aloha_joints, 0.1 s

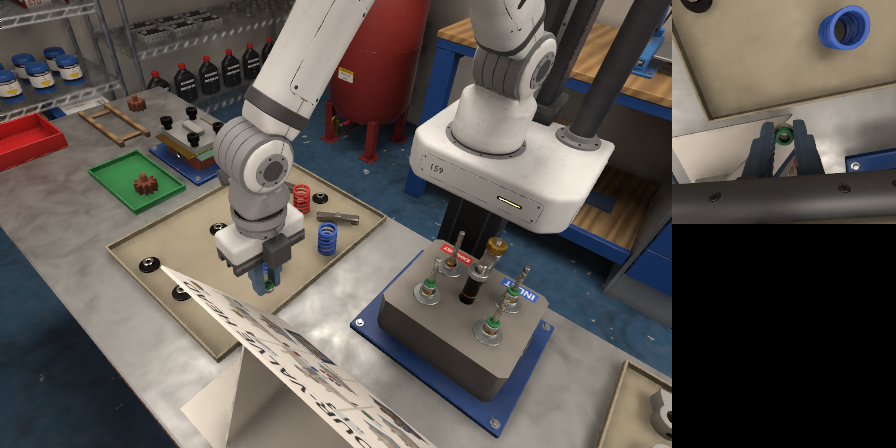R joints 10 41 101 0 37 88, 600 -92 95, 0 0 -100, -99 13 0, 17. Torso joints 544. Base. Camera 841 207 570, -59 -44 -68, -64 77 6
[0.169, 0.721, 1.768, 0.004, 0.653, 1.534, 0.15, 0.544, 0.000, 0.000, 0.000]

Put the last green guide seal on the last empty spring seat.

[0.112, 0.589, 1.927, 0.004, 0.627, 1.565, 0.00, 0.544, 0.000, 0.000, 0.000]
